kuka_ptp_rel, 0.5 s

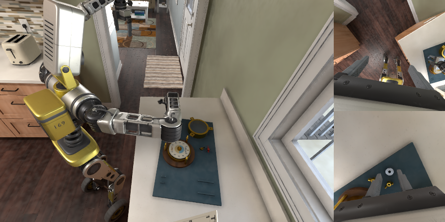R joints 98 62 -111 104 -90 76 -64, 428 -306 50, 0 0 -100, 96 27 0, 42. L joints 140 7 -127 36 -39 116 -156, 487 154 465, 0 0 -100, 0 -100 0, 110. Torso joints 461. Base. Camera -151 -737 846, 56 45 -69, 67 -74 6

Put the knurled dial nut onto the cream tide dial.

R: PTP_REL {A1 -3.14, A2 -0.57, A3 -0.81, A4 -1.22, A5 -2.01, A6 -3.26, A7 -5.72}
